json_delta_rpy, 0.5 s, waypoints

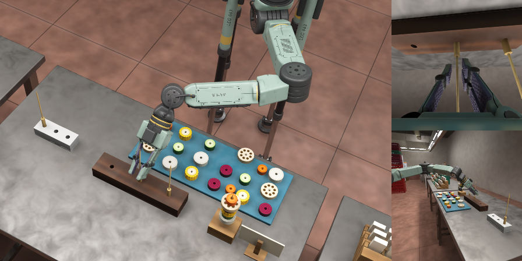R 861 -289 106, 68 -24 -69, 34 94 2, 22. Base. Camera 1695 -49 1457, -60 -6 -80, -20 98 8

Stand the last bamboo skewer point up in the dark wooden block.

{"arm": {"position": {"x": -12.5, "y": 4.5, "z": 0.7}}, "base": {"forward": 0.1, "left": 0.1, "turn_left": 0.0}}
